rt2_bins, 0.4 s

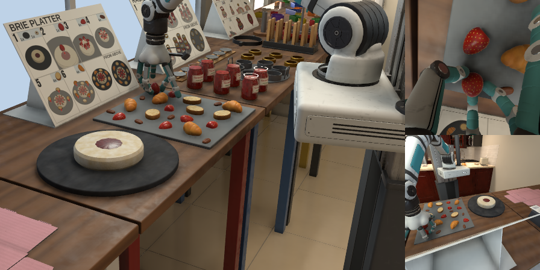R 596 -399 887, 0 0 -100, 81 59 0, 30, tips 0 -22 146, 106 -34 135, 14 19 146, -13 19 147, -106 -34 135. Camera 211 1123 1413, 13 -91 -40, -99 -16 4

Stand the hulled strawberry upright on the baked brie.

0 128 129 129 128 128 128 231 128 128 128 128 128 128 128 128 128 128 128 128 128 128 128
